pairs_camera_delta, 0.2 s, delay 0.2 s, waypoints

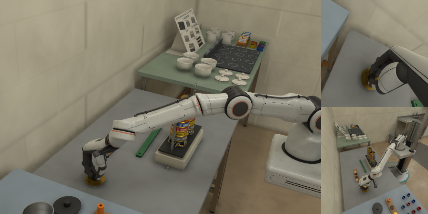R -262 270 1440, -8 89 45, -74 -36 56, 13, tips 21 47 176, 34 81 178, 9 83 178, -14 58 84, -30 58 76. Base. Camera 1688, 9 -89 -45

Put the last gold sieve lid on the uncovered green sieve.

position x=+27 y=-78 z=-18 rotation rx=+0.0 ry=+0.0 rz=+0.1 grip=-13 thumb thumb_x=+2 thumb_y=+16 thumb_z=-5 index index_x=-2 index_y=-8 index_z=-3 middle middle_x=+0 middle_y=-8 middle_z=-3 ring ring_x=-1 ring_y=+1 ring_z=-3 little little_x=+0 little_y=+1 little_z=-3 | base forward=+0 left=+0 turn_left=+0.0
